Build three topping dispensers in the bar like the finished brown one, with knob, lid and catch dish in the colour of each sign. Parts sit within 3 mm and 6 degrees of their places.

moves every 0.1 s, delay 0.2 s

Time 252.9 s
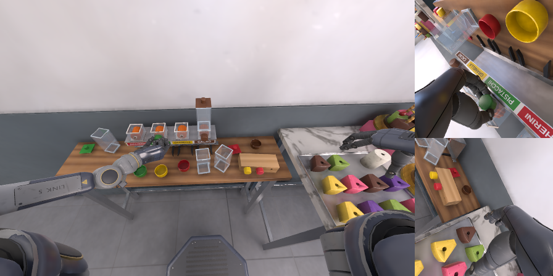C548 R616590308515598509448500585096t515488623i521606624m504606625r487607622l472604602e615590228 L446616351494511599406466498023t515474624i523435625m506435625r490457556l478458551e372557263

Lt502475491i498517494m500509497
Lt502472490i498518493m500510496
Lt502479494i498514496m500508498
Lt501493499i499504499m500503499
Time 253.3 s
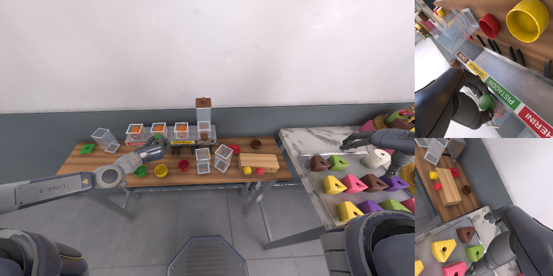C548 R616590308515598509448500585096t515488623i521606624m504606625r487607622l472604602e615590228 L446616351494511599406466498023t514473624i524436625m506435625r490457556l478458551e372557263

Lt501501500i499499500m500499500
L499500500t501502500i499497500m500498500
Lt500503500i499496500m500496500
Lt500504500i500496500m500496500
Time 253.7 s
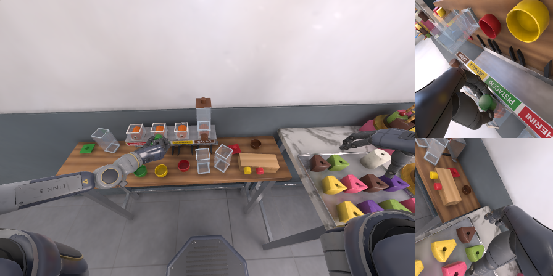C548 R616590308515598509448500585096t515488623i521606624m504606625r487607622l472604602e615590228 L446616351494511599406466498027t514476624i524434626m506434625r490457556l478458551e372557263

Lt500507500i500490500m500492500r500500503l500502504
Lt501505500i500489500r500501504l500501503
Li500490500r500502507l501502506
Li501492500m500498500l500500503
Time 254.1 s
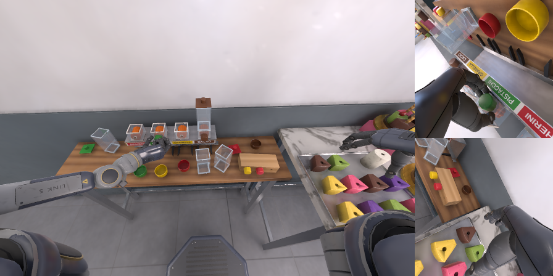C548 R616590308515598509448500585096t515488623i521606624m504606625r487607622l472604602e615590228 L446616351494511599406466498040t514482624i523427625m506426625r490458559l478460553e372557263

Lr500499503l500500503
Lr500500502l500500502
Lr500500502
L500501498i502495500
Ll501500501
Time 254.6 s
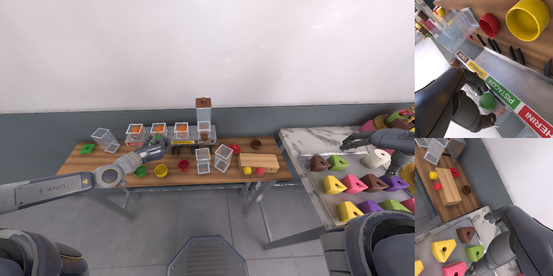C548 R616590308515598509448500585096t515488623i521606624m504606625r487607622l472604602e615590228 L446616351494511599406466498044t515483624i523423625m506424625r490459565l478460558e372557263

L500501498r500501501
Li502496501
L500501498i502497501l500501501
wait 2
L500501487
L503501475t500499500i501498500e498495491
L514498469t500494499i499504499m500503499r500500499l501500499e500493500
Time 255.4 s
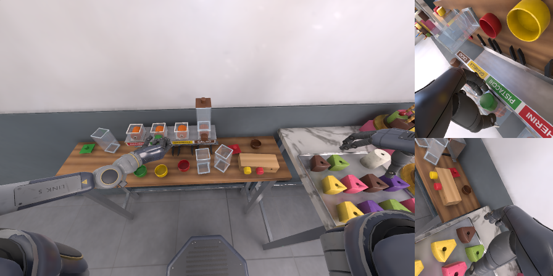C548 R616590308515598509448500585096t515488623i521606624m504606625r487607622l472604602e615590228 L446616351494511599406466498044t515483624i524423625m506424625r490460566l478461560e372557261

L526496467501501500500t501487498i498508499m500506499r500500497l501500497e503496512
L538495468t500498500i499501500m500501500r500499500l501500500
L545493471500501500500t500504501i500501501r500500501l500500501
L547494472500501500500
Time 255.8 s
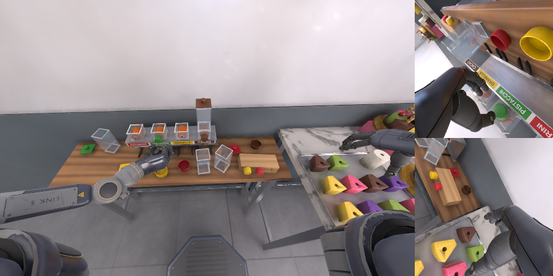C548 R616590308515598509448500585096t515488623i521606624m504606625r487607622l472604602e615590228 L454615337494510599406466498032t516475623i523426625m506428624r490460564l479461558e373556266

L547495472i500501500
L548499474501501500500
L549503478e542552544
L550510484500501500500
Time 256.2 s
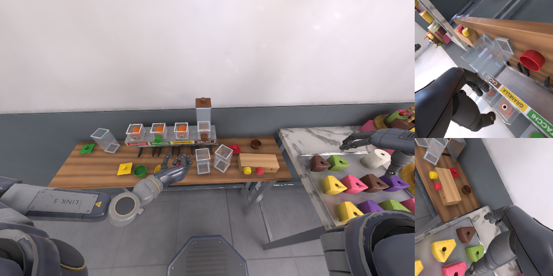C548 R616590308515598509448500585096t515488623i521606624m504606625r487607622l472604602e615590228 L475613325496510599406466499039t515480625i524426626m506426625r490460566l479461560e384572284

L551515489500501500500
L550519491501501500500
L550520492
L549521493500502500500
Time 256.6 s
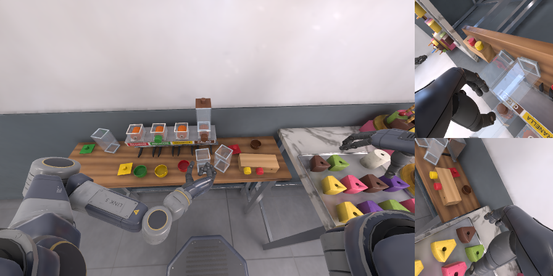C548 R616590308515598509448500585096t515488623i521606624m504606625r487607622l472604602e615590228 L497619319497510599406466501040t515481625i523426625m506426625r490460566l479461560e407595296

L549522493
L549522494501502499500
L549521495e546519495
L549521496e546514495
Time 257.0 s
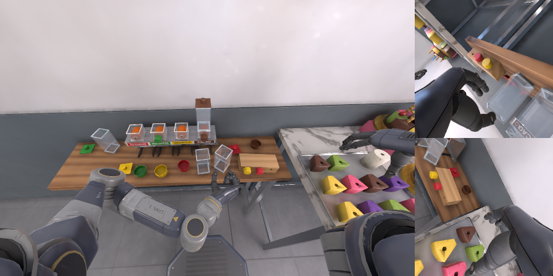C548 R616590308515598509448500585096t515488623i521606624m504606625r487607622l472604602e615590228 L519629316498510599406465502040t515481625i523426625m506426625r490460566l479461560e428610295

L550521496500502499500e546511494
L550521495e546507493
L547520495501502499500e545502494
L539516500501503499500
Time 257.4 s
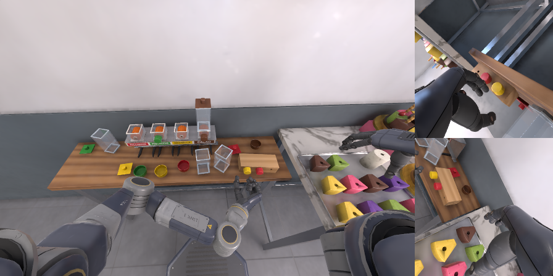C548 R616590308515598509448500585096t515488623i521606624m504606625r487607622l472604602e614590228 L540638313499509600406465502040t515481625i523426625m506426625r490460566l479461560e449615291

L530510509
L517504516
L506499519
L501498513
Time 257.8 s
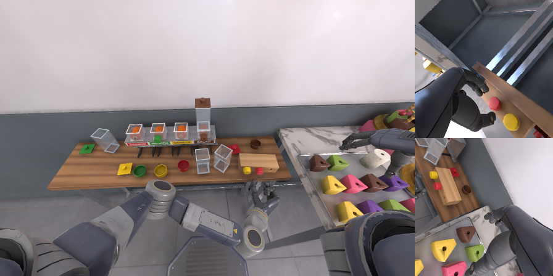C548 R616590308515598509448500585096t515488623i521606624m504606625r487607622l472604602e614590228 L556646314501508600406465504040t515481625i523426625m506426625r490460566l479461560e460614290

hold
hold
hold
hold
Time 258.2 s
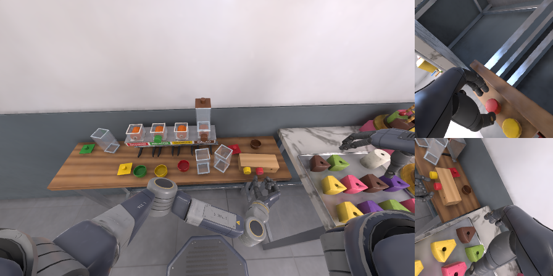C548 R616590308515598509448500585096t515488623i521606624m504606625r487607622l472604602e615590228 L557645319501509600406466504040t515481625i523426625m506426625r490460566l479461560e460613291

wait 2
L499498500
hold
L499499499
hold
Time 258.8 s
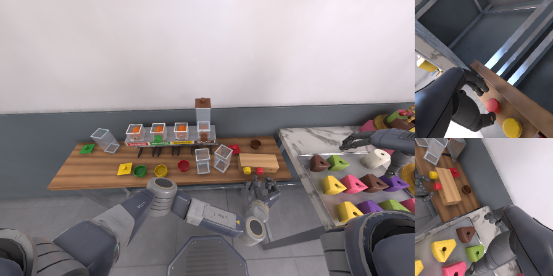C548 R616590308515598509448500585096t515488623i521606624m504606625r487607622l472604602e614590228 L557645319502508600406466504040t515481625i523426625m506426625r490460566l479461560e460613291

hold
L499499504
L499499509
L499499512
L500500511
L499500509
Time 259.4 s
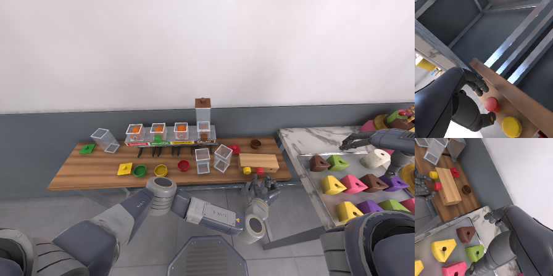C548 R616590308515598509448500585096t515488623i521606624m504606625r487607622l472604602e614590228 L557645322502508600406466504040t515481625i523426625m506426625r490460566l479461560e459613292

L499499505
L499499502
hold
hold
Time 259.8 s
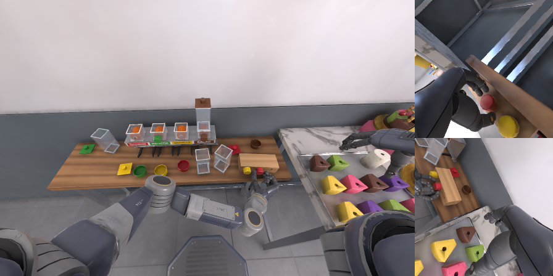C548 R616590308515598509448500585096t515488623i521606624m504606625r487607622l472604602e614590228 L557645325502508600406466504040t515481625i523426625m506426625r490460566l479461560e459612293

hold
L499499500t500494500i500505500m500504500
hold
L499500501i500505500m500504500
Lt500495500i500505500m500504500
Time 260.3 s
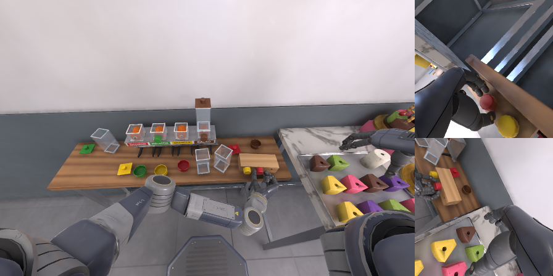C548 R616590308515598509448500585096t515488623i521606624m504606625r487607622l472604602e614590228 L557645326502508600406466504032t515476625i523429625m506429625r490460566l479461560e459612293

L499499501t500495500i500505500m500504500
Lt500501500i500505500m500504500
L500499501t500498499i500501499m501500500
Lt501487497i499505499m500504499r500499499l500500499
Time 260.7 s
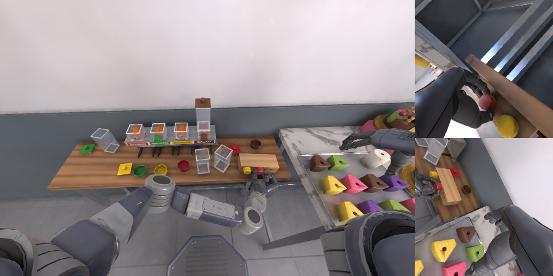C548 R616590308515598509448500585096t515488623i521606624m504606625r487607622l472604602e614590228 L557645326502508600406466505027t515475625i524433626m506433625r490460566l479461560e459612293

Lt502475493i499509497m500508497r500500497l501500497
L499499497t503470489i498514496m499513495
L499500488r500500497l501499497
L499500477t503472490i498516496m499513495r500500497l501499497
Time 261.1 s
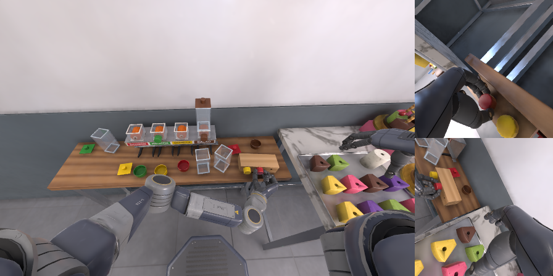C548 R616590308515598509448500585096t515488623i521606624m504606625r487607622l472604602e615590228 L557645326501508600406466504023t515472624i524433625m506433625r490460564l479461557e459612293

L498500463i498516495r500500497e506505492
L497499455r500500497l500500498
L495496460
L490493471r500499497l500500498
